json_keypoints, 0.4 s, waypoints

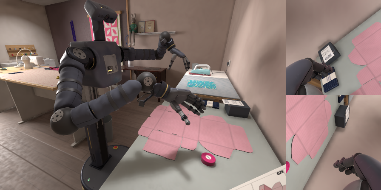R 643 -234 1056, 78 -31 -54, 31 94 -10, 96, tips 15 -12 123, 21 106 124, 4 106 125, -13 107 122, -28 104 102. L 511 196 1156, 0 0 -100, -100 0 0, 96, tips 15 12 123, 21 -106 124, 4 -106 125, -13 -107 122, -28 -104 102. Base. Camera 637 -700 1316, -37 85 -37, 92 39 -1
{"right": {"points": [550.1, -196.4, 1121.0, 625.2, -288.9, 1061.3, 661.5, -179.3, 1049.9], "thumb": [15.0, -12.1, 123.0], "index": [21.1, 105.7, 124.2], "middle": [4.0, 106.4, 125.3], "ring": [-12.5, 106.7, 121.6], "little": [-28.1, 104.4, 102.2]}, "left": {"points": [511.0, 195.7, 1275.5, 452.9, 195.7, 1155.6, 568.9, 195.7, 1155.4], "thumb": [15.1, 12.0, 123.1], "index": [21.1, -105.7, 124.2], "middle": [4.0, -106.2, 125.3], "ring": [-12.5, -106.9, 121.5], "little": [-28.1, -104.4, 102.2]}, "base": [0.0, 0.0, 0.000]}

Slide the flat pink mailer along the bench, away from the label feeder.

{"right": {"points": [563.8, -225.8, 1101.2, 577.5, -310.4, 999.2, 647.1, -217.6, 997.5], "thumb": [14.9, -12.0, 123.1], "index": [21.1, 105.6, 124.3], "ring": [-12.6, 106.7, 121.6]}, "left": {"points": [510.9, 195.8, 1275.9, 452.8, 195.7, 1155.9, 568.8, 195.7, 1155.9]}}
